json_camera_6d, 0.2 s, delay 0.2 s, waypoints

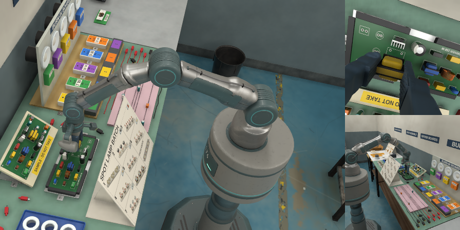R -397 132 1780, -14 67 73, -14 71 -69, 37. Base. Camera 1523, 15 -67 -73
{"arm": {"position": [-0.397, 0.132, 1.780], "rotation": [0.979, 0.202, 0.009, -0.141, 0.715, -0.685], "gripper": 0.037}, "base": [0.000, 0.000, 0.000]}

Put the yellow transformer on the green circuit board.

{"arm": {"position": [-0.399, 0.138, 1.786], "rotation": [0.978, 0.206, 0.009, -0.143, 0.709, -0.691], "gripper": 0.033}, "base": [-0.001, 0.000, 0.001]}
